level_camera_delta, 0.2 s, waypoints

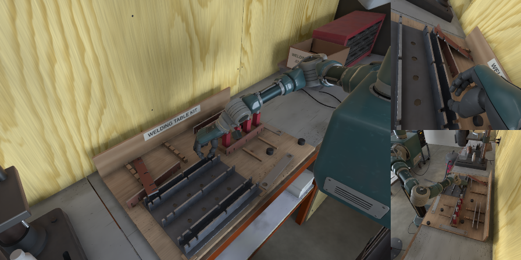R 1 657 673, -8 100 -1, -100 -8 -5, 12, tips 15 33 124, 24 61 125, 6 61 125, -10 40 66, -21 39 60. Base. Camera 749, -4 62 79, 100 6 0

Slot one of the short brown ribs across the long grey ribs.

R499498549500517504499t500501500i500500500m500500500r500500500l500500500 B500501500
